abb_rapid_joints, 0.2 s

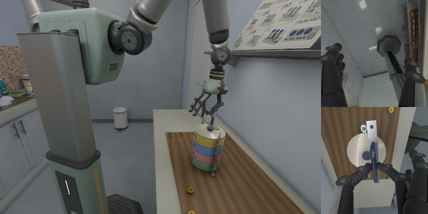R joints 16 142 -73 132 -28 18 -21, 144 -555 1126, -3 5 -100, -48 88 6, 6, tips 0 -13 144, 23 78 145, 0 10 146, -23 78 145. L joints -8 140 22 113 -74 48 -136, 430 360 1371, 0 0 -100, 0 -100 0, 126, tips 0 76 145, 23 -74 147, 0 -74 147, -23 -74 147. Torso joints 905. Base. Camera -500 -547 1367, 88 31 -35, 34 -94 2
T_ROB_R: MoveAbsJ [15.9,142.2,-72.7,131.6,-27.9,17.5,-20.9], vmax, fine, tool0;
T_ROB_R: g_MoveTo 5.6;
T_ROB_R: Set_thumb [0.0,-13.0,144.2];
T_ROB_R: Set_index [23.0,77.7,145.0];
T_ROB_R: Set_middle [0.0,10.3,146.3];
T_ROB_R: Set_ring [-23.0,77.7,145.5];
T_ROB_L: MoveAbsJ [-8.3,140.0,22.4,112.5,-73.5,48.0,-135.9], vmax, fine, tool0;
T_ROB_L: g_MoveTo 126.1;
T_ROB_L: Set_thumb [0.0,75.7,144.9];
T_ROB_L: Set_index [23.0,-74.1,146.5];
T_ROB_L: Set_middle [0.0,-74.1,146.5];
T_ROB_L: Set_ring [-23.0,-74.1,146.5];
Set_torso [905.1];
Set_base [0.0,0.0,0.0];

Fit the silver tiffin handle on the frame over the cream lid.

T_ROB_R: MoveAbsJ [16.0,142.3,-72.7,131.9,-27.8,17.0,-20.8], vmax, fine, tool0;
T_ROB_R: g_MoveTo 0.0;
T_ROB_R: Set_thumb [0.0,-1.8,139.2];
T_ROB_R: Set_index [23.0,77.3,145.1];
T_ROB_R: Set_middle [0.0,-8.2,137.2];
T_ROB_R: Set_ring [-23.0,78.1,145.1];
T_ROB_L: MoveAbsJ [-8.4,140.1,22.4,112.5,-73.5,48.0,-135.9], vmax, fine, tool0;
